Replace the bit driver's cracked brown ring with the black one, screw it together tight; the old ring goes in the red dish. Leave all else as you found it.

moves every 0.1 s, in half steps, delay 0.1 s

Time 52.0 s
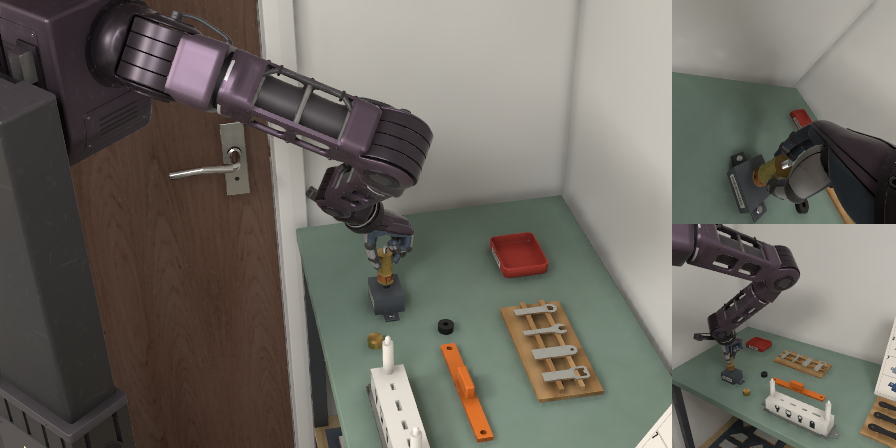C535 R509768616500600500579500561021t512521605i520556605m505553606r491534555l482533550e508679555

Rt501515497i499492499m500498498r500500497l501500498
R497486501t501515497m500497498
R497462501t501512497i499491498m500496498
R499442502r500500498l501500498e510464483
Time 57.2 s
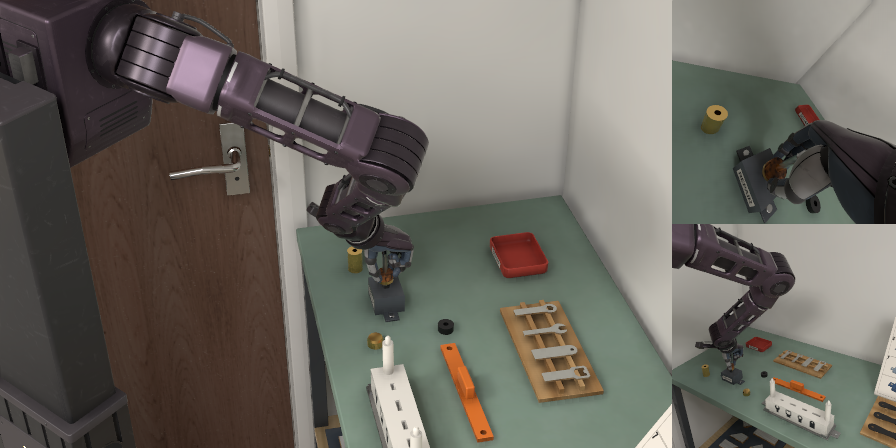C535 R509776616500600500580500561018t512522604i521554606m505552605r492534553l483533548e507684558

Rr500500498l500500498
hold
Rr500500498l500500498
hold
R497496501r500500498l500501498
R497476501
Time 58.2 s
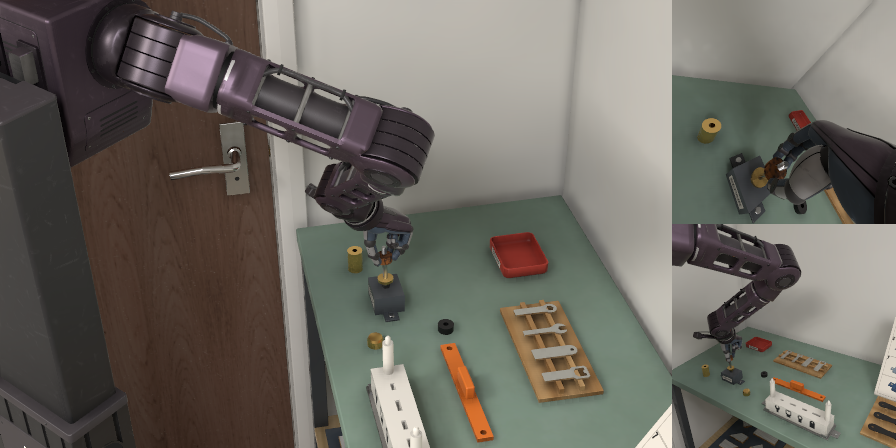C535 R509765616500600500580500561018t512522604i521554606m505552605r492534548l482534543e509679554

R525454514501504498500t502513497i498490497m500496499r500501499l500501500
R554472527502506496500t502514496m500495498
R579482539503510495500r500501499
R593490546503512495500r500501499e508492535
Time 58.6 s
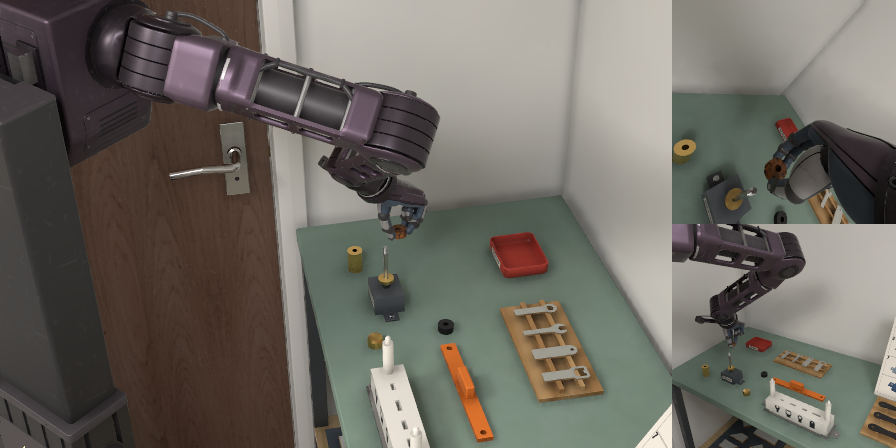C535 R517756620502600501582498558018t512522604i521554606m506552605r492535547l482535543e511672552

R597494548503512495500t502515496m499495498e508494544
R597496548505512494500i498489497e506500549
R595494547505512494500
R596494545503512493500
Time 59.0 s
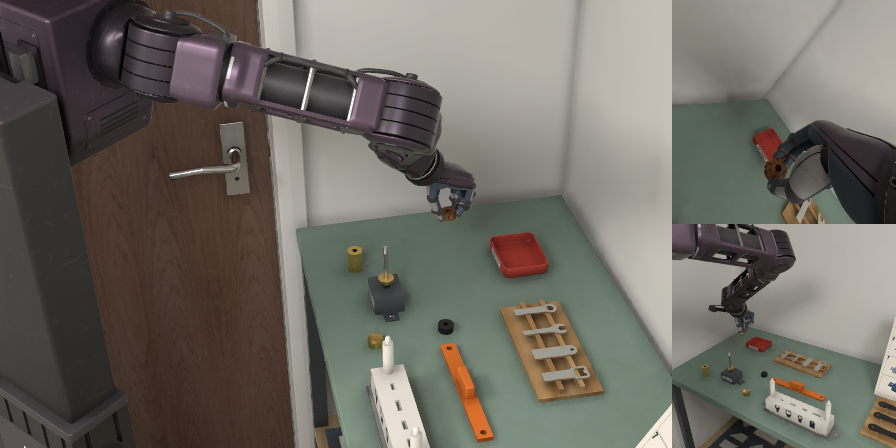C535 R538755630505600504586493550018t512522604i521554606m505552605r492536547l482535543e512671561

R594496544503512493500
R595498547503512493500
R590502544502512492500
R568510534501510494500
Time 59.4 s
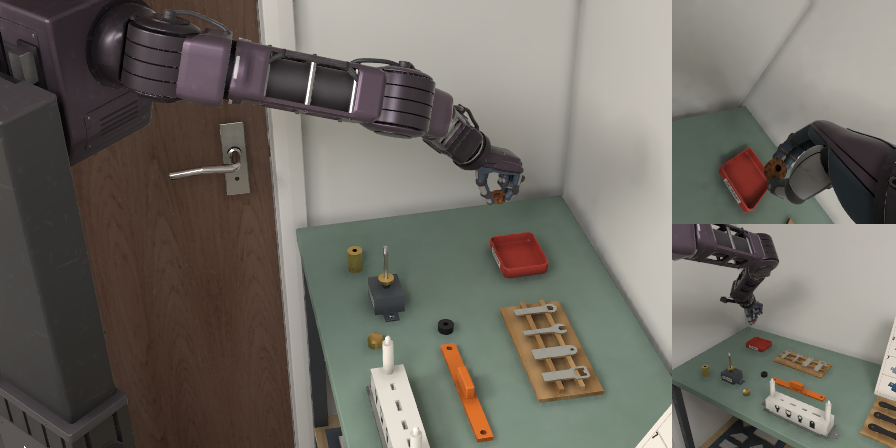C535 R559754640510599505590489542018t512522604i521554606m505552605r492536547l482535543e511674574

R543518520502506496500
R520514509502502496500
hold
hold
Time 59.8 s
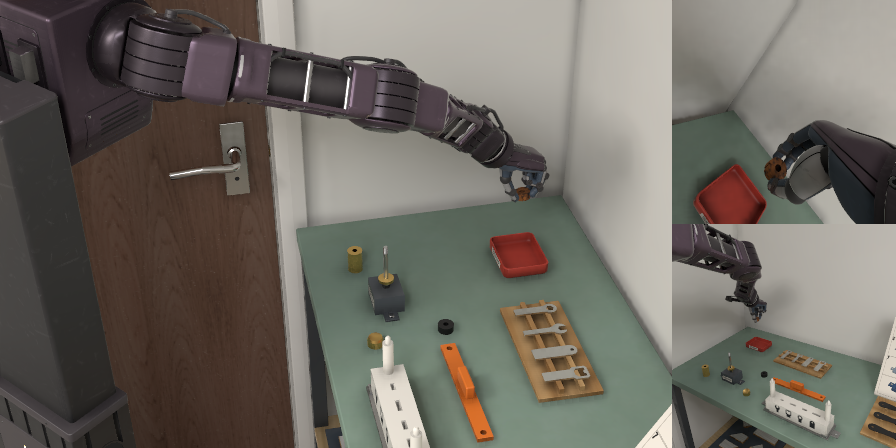C535 R568757644512599506591486539018t512522604i521554606m505552605r492536547l482535543e507679587

hold
hold
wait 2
Rt504515496i497488496
hold
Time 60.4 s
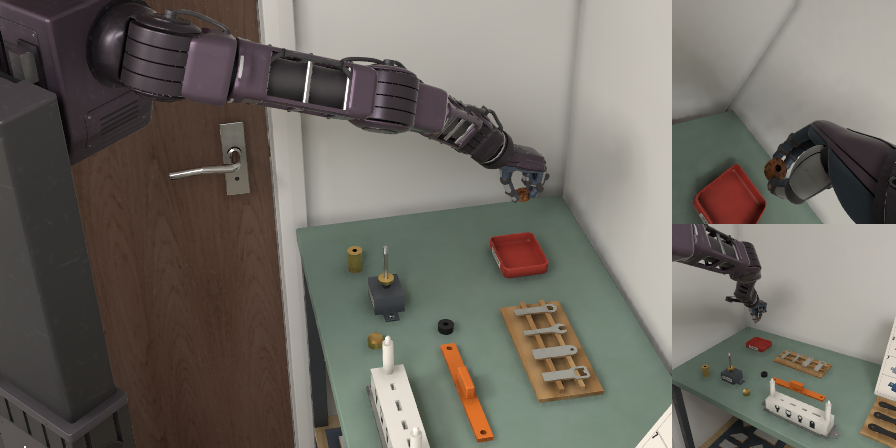C535 R568757644513599506591486539018t512522604i521554606m505552605r492536547l482535543e507679587

R496498498
hold
R496496498
hold
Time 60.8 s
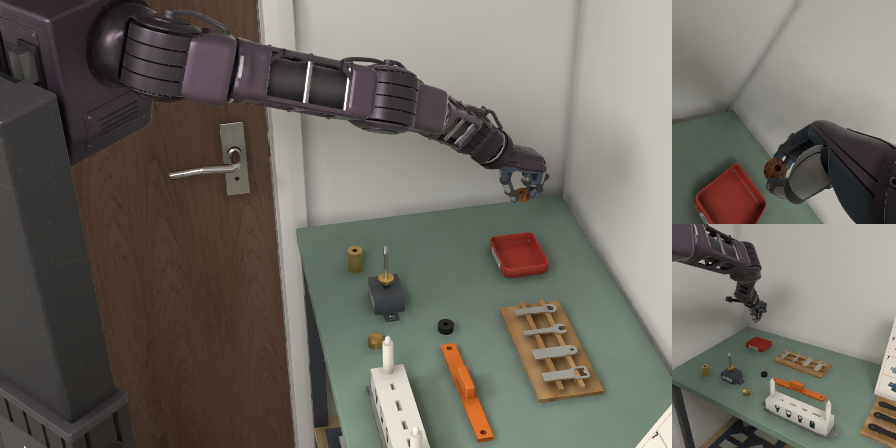C535 R568757644513599506591486539018t513522604i520554606m505551605r492536547l482535543e507679587

hold
Rt501516496m500497499
R496502498
R496514498e500510504
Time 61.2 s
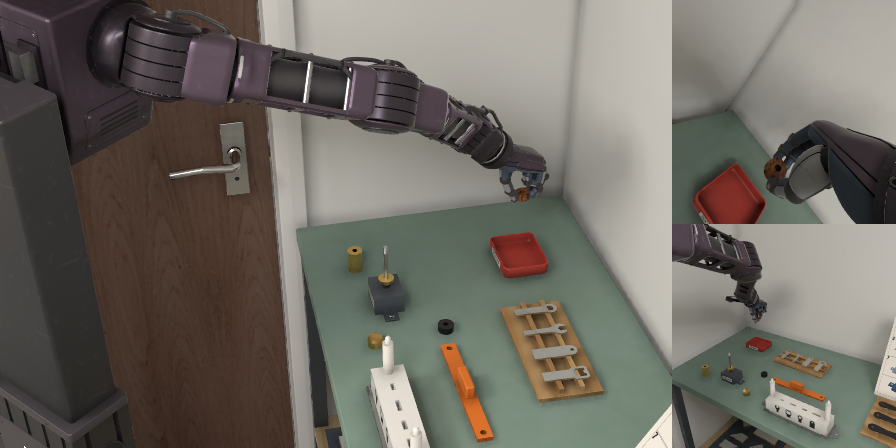C535 R568757643513599506591486539018t512522604i520554606m505551605r492536547l482535543e507679586

R497530501e499526506
R497544501e497544505
R497546501e496548505
R497540501e499542502
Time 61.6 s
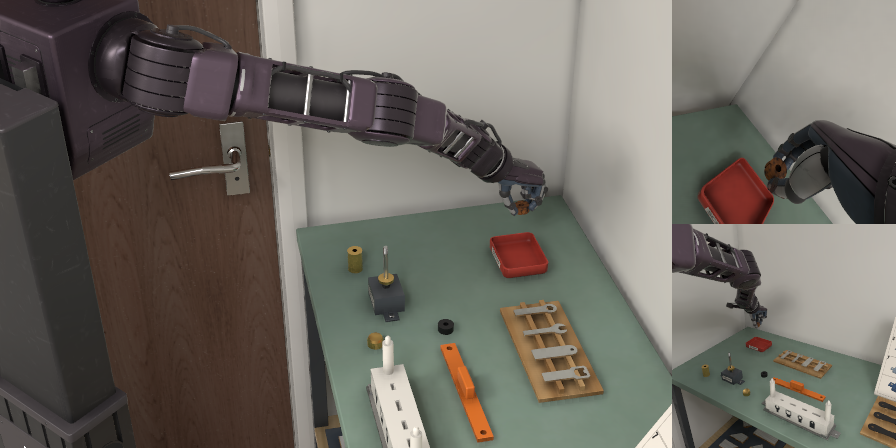C535 R568765643513599506591486539018t511522604i520554606m505552605r492536547l482535543e507685588

R496540500e500542500
R496540498e500544500
R498534499e501538498
R497522501e508526493
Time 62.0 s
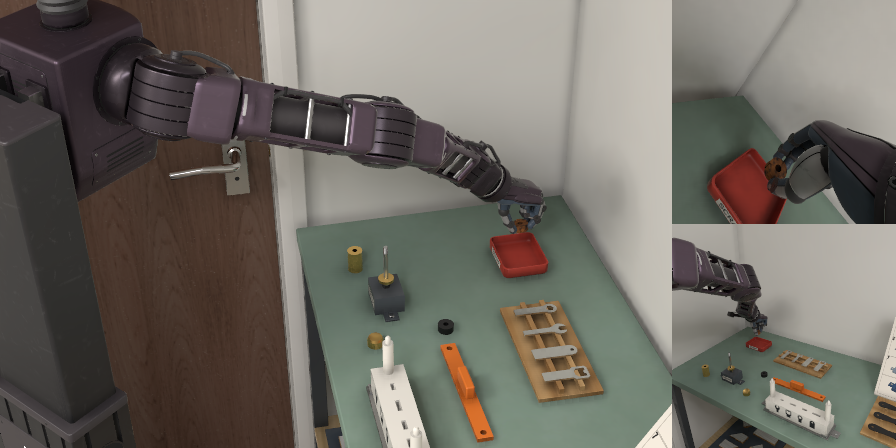C535 R568774643513599506591486539018t511522604i520554606m505552605r492536547l482535543e507694588

Re507512494
hold
hold
hold
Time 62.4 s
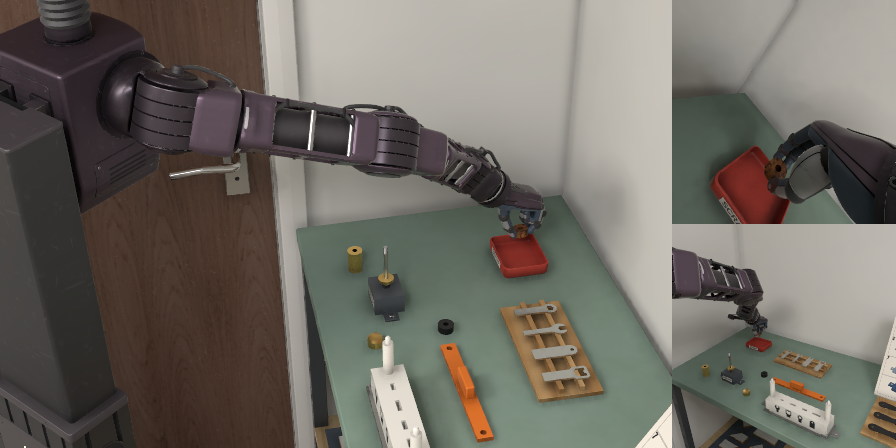C535 R568776643513599506591486539018t511522604i520554606m505552605r492536547l482535543e508697587

R496498498
R495506496
R494522493
R492536494
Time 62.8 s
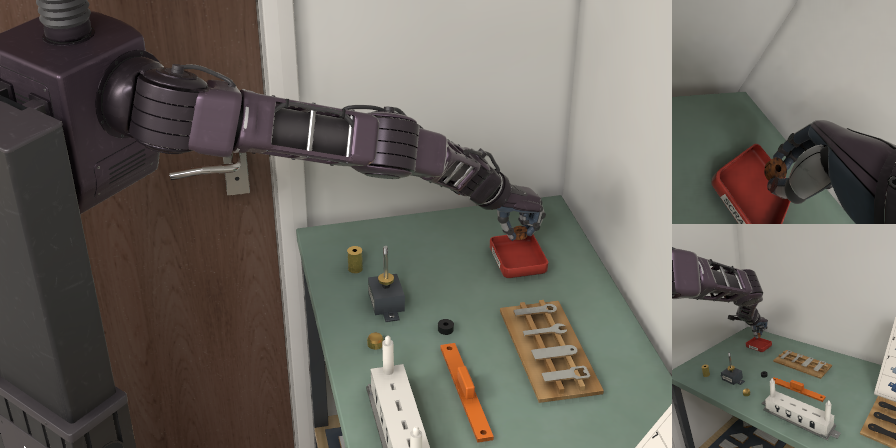C535 R568777643513599506591486539018t511522604i520554606m505552605r492536547l482535543e507697587

R493542497
R494538499
R496530500
R498518499
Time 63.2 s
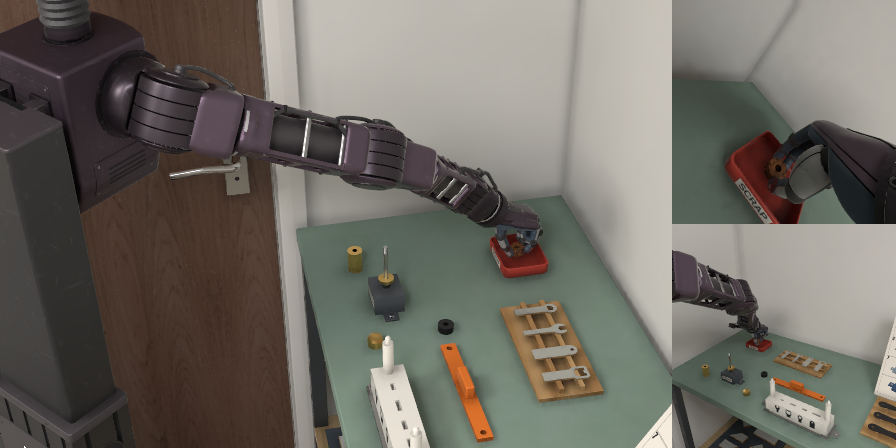C535 R567785642513599506591486539018t511522604i520554606m505552605r492536547l482535543e503704591

hold
Rt502509498i499493498m500498499
Rt500501500i500499500m500499500
R496496500t500498500i500502500m500502500
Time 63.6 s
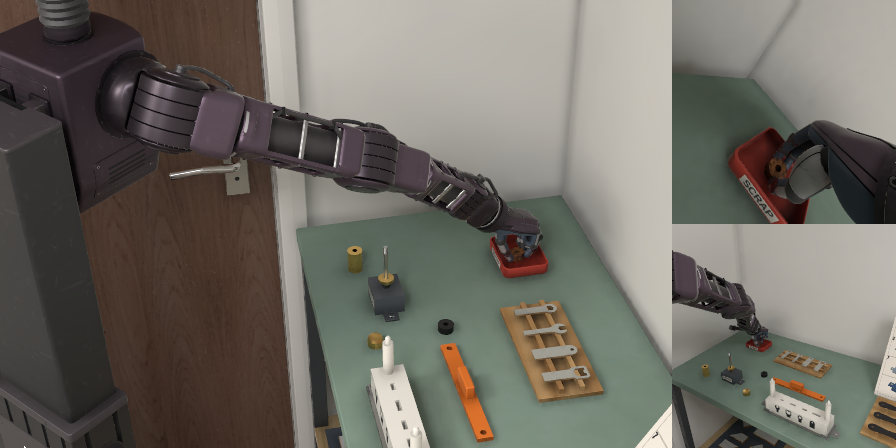C535 R567787642513599506591486539018t512522604i521554606m505552605r492536547l482535543e501707593

R496496500500498500500t500496500i500504500m500504500
Rt500493500i500509499m500509500r500500501l500500501
Rt501494500i499508499r500499503l500498502
Rt501499500i499504499l501497503
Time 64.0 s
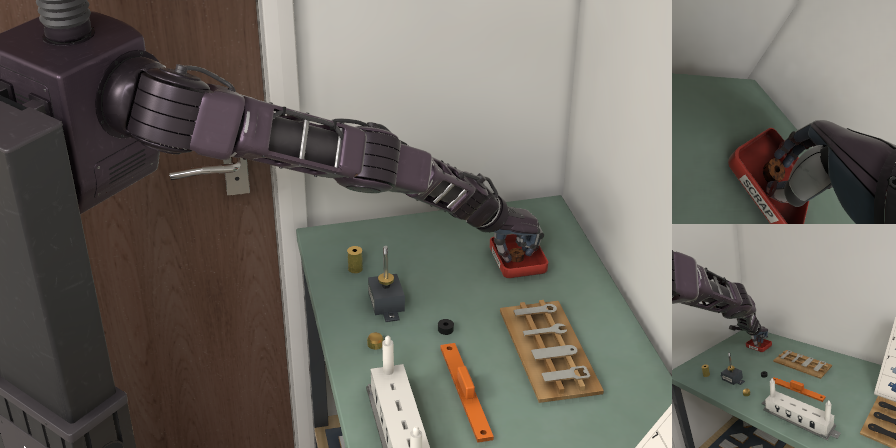C535 R567787642512599506591486539029t511517605i521560606m505558605r492536547l482535543e501707593

Rr500498505l500499503
R498494499i500498500r500500504l500500503
R498484499m501500500r500500503l500500502e498484504
R496468498r500500503e498468504
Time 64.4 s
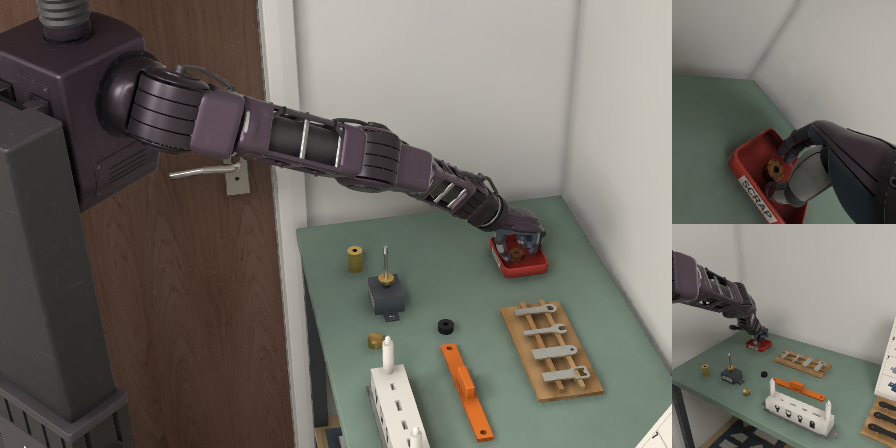C535 R567786642512599506591486539032t512517605i520562605m505561605r492534553l482533547e501706592

R496452500r500500502l500500501e502454496
R495444497l500500501e510446487
R496448498r500500501e506450492
R496452500l501500501e501456498
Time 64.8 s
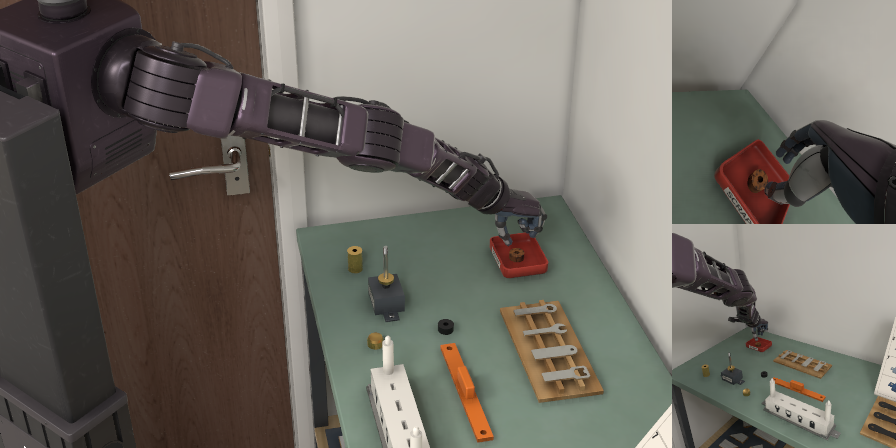C535 R567776642513599506591486539031t512517605i520561605m506561605r492534555l482533548e502697592

R496456500l501500501e499458502
R496462500e495464506
R497474501l500500501e488478512
Re491492509
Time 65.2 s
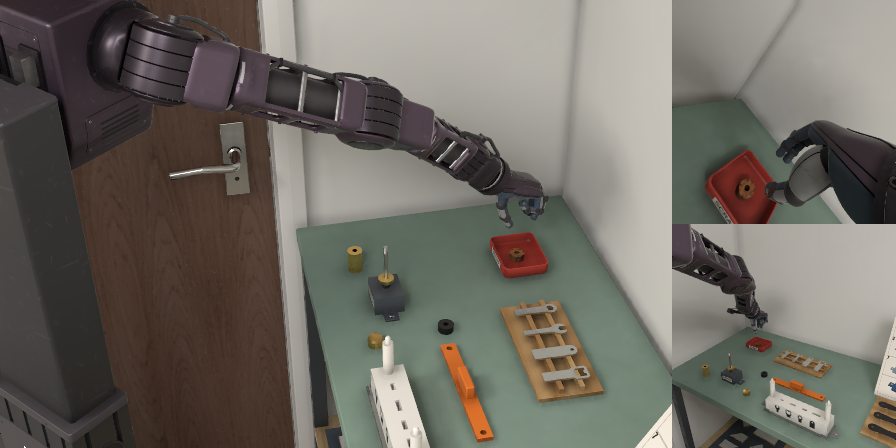C535 R567768642513599506591486539031t512517605i520561605m506561605r492534555l482533549e502688592

hold
R498498499
hold
hold
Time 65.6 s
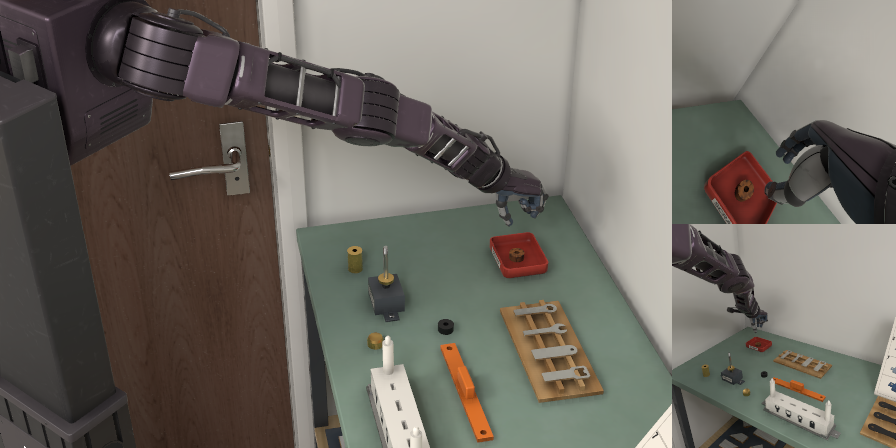C535 R567768642512599506591486539031t512517605i520561605m506561605r492534555l482533550e501687593

R482502478497498501500t500497500i500504500m500503500
R463506456496494503500
R447510433498492504500i500503500
R435512421497490505500
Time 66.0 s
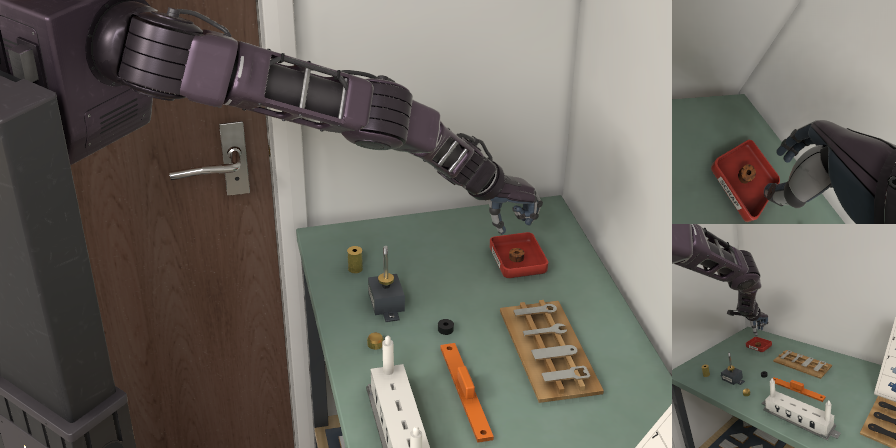C535 R562769637511599504590488542036t512515605i520564605m506564605r492534555l482533550e505685586

R429512416497488507500
R427514415496488509500
R427514415496488509500e502484415
R430516419497488507500e496484423
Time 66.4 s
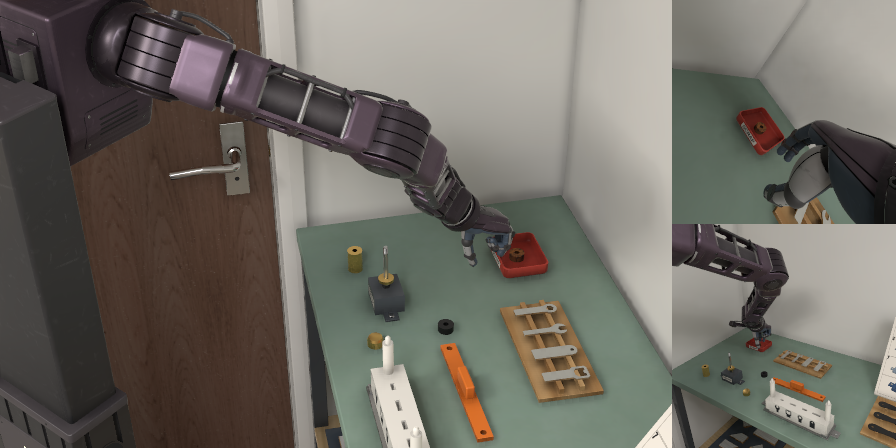C535 R548772618506600503587493549037t512514605i520565605m506564605r492534555l482533550e509682564

R431520417497488507500e491490430
R437522422497488507500
R452524442497492505500
R468526465498494504500
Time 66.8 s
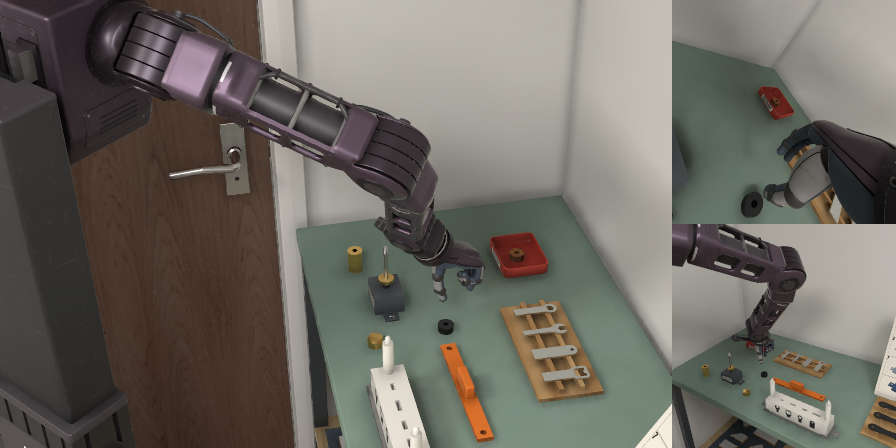C535 R534776601502600501582498557037t512514605i520565605m506564605r492534555l482533550e507679549

R483518485
R495506496497500501500
hold
hold
